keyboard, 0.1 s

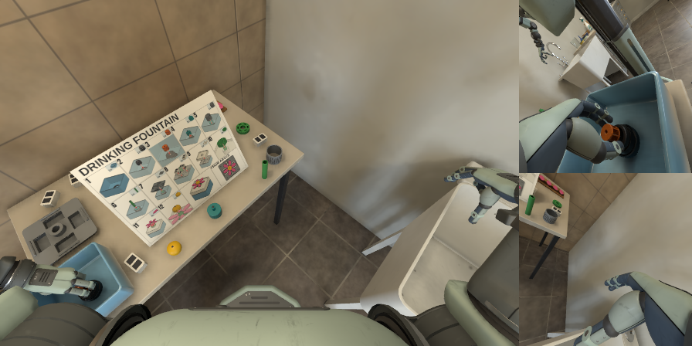R 446 441 219, 0 100 0, 0 0 100, 81, tips 13 -11 103, 20 89 104, 5 90 105, -8 34 56. L -463 644 56, 4 100 -6, -100 4 -1, 31, tips 12 -18 104, 20 -61 105, 5 -62 105, -9 -35 51. Base. Head 0 57. Camera 702, 0 84 54, 100 0 0

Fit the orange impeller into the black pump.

L> r1 index -1 0 0
